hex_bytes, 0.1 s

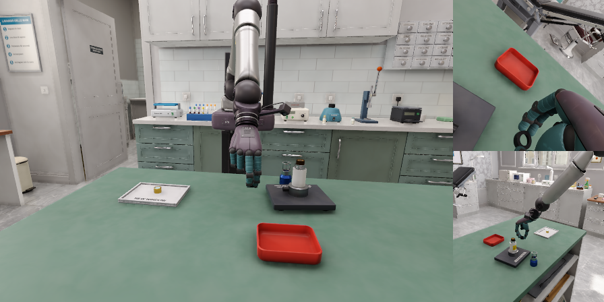R 65 222 574, 0 100 0, -6 0 -100, 19, tips 15 27 124, 24 61 126, 7 62 125, -10 41 59, -22 41 53. Camera 1131, 0 25 97, 100 -1 0

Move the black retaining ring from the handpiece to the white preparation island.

8007FC864800800800F43800800800800800800800800800800800800800800800
